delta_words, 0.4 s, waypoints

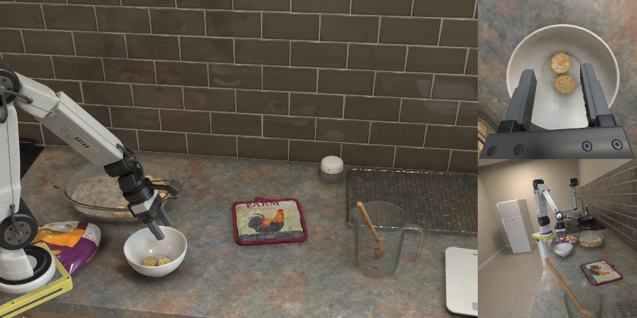R -200 1004 1248, 43 90 -10, -22 0 -97, 41. Camera 2045, -1 55 84, 100 2 0

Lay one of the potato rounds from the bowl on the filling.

R left 2 down 21 away 2 ccw 2 tipleft 2
